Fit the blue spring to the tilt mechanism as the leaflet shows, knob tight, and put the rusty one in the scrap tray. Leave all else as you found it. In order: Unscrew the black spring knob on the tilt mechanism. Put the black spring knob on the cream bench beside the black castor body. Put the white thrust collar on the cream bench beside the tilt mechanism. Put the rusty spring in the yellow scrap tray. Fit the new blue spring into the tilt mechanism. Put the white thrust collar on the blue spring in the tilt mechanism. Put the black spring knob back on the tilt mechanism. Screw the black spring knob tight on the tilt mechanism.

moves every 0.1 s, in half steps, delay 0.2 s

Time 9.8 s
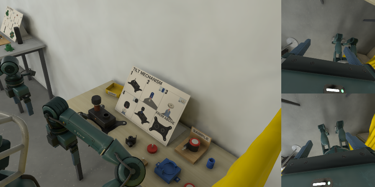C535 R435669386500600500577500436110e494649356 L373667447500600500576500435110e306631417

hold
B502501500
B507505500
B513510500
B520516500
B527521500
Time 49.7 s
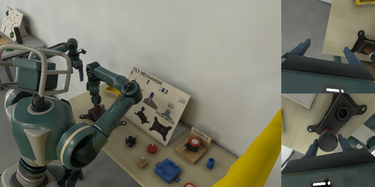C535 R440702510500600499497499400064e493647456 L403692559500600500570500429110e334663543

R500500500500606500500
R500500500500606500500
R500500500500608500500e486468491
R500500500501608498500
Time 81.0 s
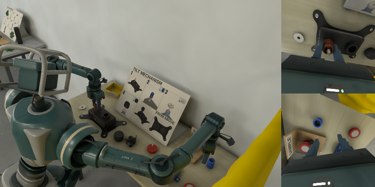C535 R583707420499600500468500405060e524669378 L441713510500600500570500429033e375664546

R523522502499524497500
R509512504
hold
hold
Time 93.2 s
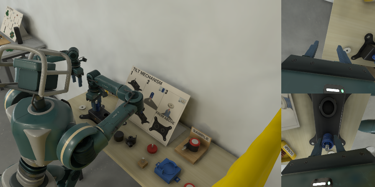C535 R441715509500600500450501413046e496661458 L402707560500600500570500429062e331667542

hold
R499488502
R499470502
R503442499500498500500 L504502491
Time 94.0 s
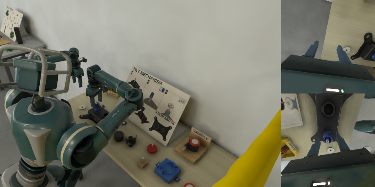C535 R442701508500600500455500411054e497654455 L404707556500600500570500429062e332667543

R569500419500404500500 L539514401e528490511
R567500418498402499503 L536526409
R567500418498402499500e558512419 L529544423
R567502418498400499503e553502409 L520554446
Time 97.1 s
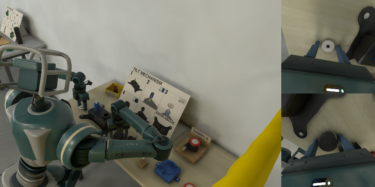C535 R477730466500600500596500526068e525681408 L415730528500600500570500429056e342673546

R500500500
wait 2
R500500500500500500460 L500500500500500500460
R500500500500500500460 L500500500500500500460
R500500500500500500460 L500500500500500500460
R500500500500500500460 L500500500500500500460
R500500500500500500490 L500500500500500500490
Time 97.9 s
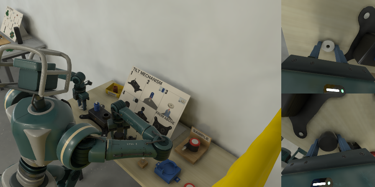C535 R477730466500600500596500526053e525681408 L415730528500600500570500429042e342673546

R500500500500500500490 L500500500500500500490
R500500500500500500490 L500500500500500500490
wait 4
R500478500 L500474500
R499456502 L503450499
R499444502 L512444492
R500450500 L520456486500500500500
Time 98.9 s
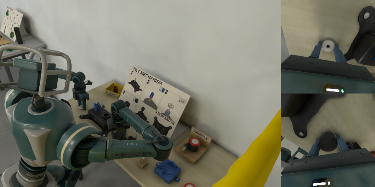C535 R477727466500600500596500526051e525679409 L415727528500600500570500429041e342671546

R502470501 L516474491
R500490500
R500498500 L500500500
hold
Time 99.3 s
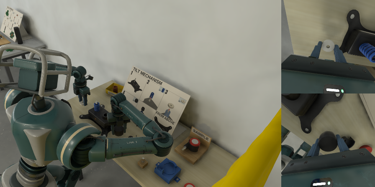C535 R477719466500600500596500526051e525676409 L417719526500600500570500429041e346669547

hold
L500500500
L500490500
L500474500
L503450499e507474498
L505426498e507462498
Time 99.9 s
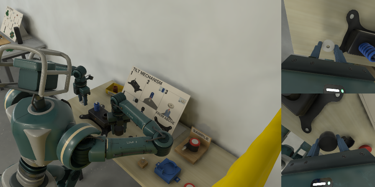C535 R477719466500600500596500526051e525676409 L417718526500600500570500429041e345669547

L519416490
L540424474
L562446459
R500500500 L577470450
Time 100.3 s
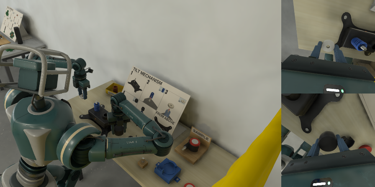C535 R477719466500600500596500526051e525676409 L419705525500600500570500429041e348662546

L577490448
L571502454
L554512465e559490490
L529522481
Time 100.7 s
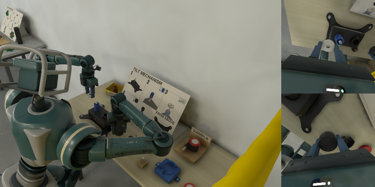C535 R477719466500600500596500526051e525676409 L435697514499600500570500429041e371656546

L511520493
L503512499
hold
hold
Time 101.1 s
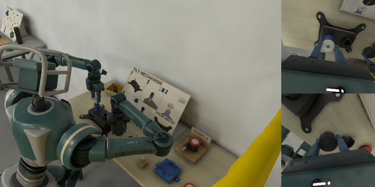C535 R477719466500600500596500526051e525676409 L441700510500600500570500429041e375656545

hold
L500506500
L500514500
L500518500
L500518500
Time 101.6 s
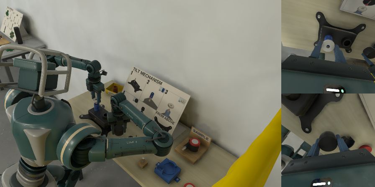C535 R477719466500600500596500526051e525676409 L441702510500600500570500429041e375657545

L500516500
L498516499
hold
hold
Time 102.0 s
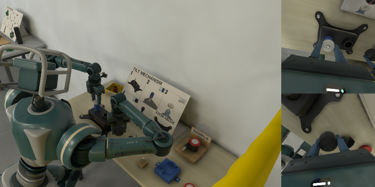C535 R477719466500600500596500526051e525676409 L441705510500600500570500429041e375659545

hold
L500502500500500500519
hold
hold
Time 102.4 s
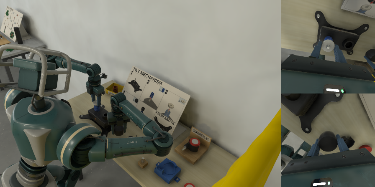C535 R477719466500600500596500526051e525676409 L441706510500600500570500429045e375659545

hold
hold
hold
R500488500500498500500 L501490503
R500470500500496500500 L501474503
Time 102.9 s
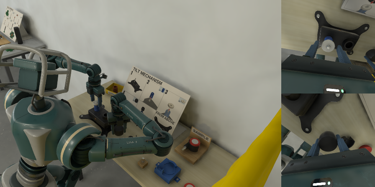C535 R477719466500600500596500526051e525676409 L441706510500600500570500429060e375659546

R499442504500492500500 L493456508
R495416507500488500500e496452518 L481448523
R483408522498484499500e489444541 L464452544
R464422546498482499500e478448571 L448474564
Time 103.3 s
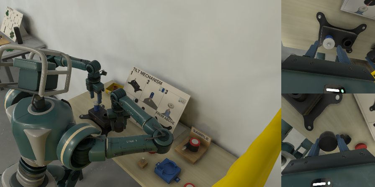C535 R476708466500600500595500532051e525670411 L439698513500600500570500429060e373656545

R445450567500480500500e465446587 L439490578
R434478580500482500500e457454593 L435494582
R428494584502484501500e449472596 L435492582
R427502586502484501500 L437494583
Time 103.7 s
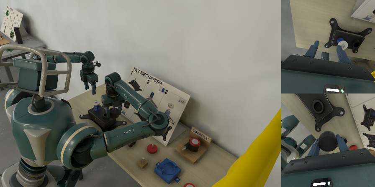C535 R466696479500600499590500545051e519659428 L427694528500600500570499429060e357657547

R428502589502484501500 L437494583
R428502589502484501500 L436494581
R431502583502486501500 L436494579
R438504575503488499500 L440494576e452502486
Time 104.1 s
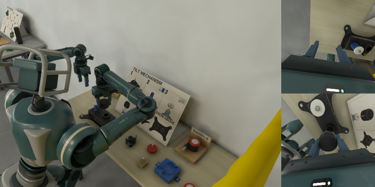C535 R451696497500600499584501555051e505658448 L414693545500600499570499429060e343661545

R453512557503490499500 L448494564e464500489
R475522533502494501500 L463494548
R491524514 L479498526
R499514504 L492500510
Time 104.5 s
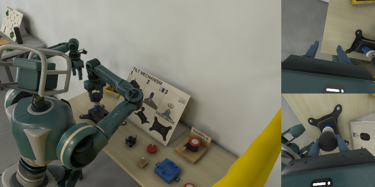C535 R441698508500600499580500561051e495657458 L404691558500600499570499429060e335661543

L497500503
hold
hold
R503504499500498500500
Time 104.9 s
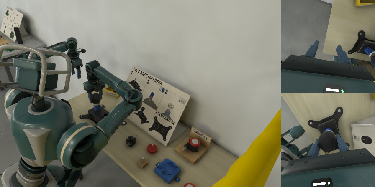C535 R440700509500600500580500561051e494659459 L402691560500600500570500429060e334662543

R503510499500496500500
R502512501500496500500
R500510500
hold
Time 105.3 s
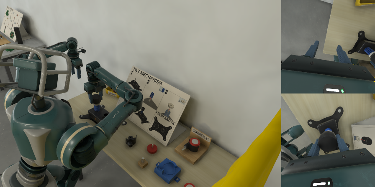C535 R441702510501600501578499562051e495660458 L402691560500600500570500429060e334662543

R497504497497508501500
R497504497497546501500
R497504497499588502500
R497504497499610502500
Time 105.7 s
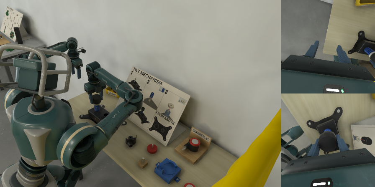C535 R441702510500600501582499558051e495660459 L402691560500600500570500429060e334662543

R497504497499616502500e500484496
R499504497499616502500
R499504497499616502500
R499504497499616502500
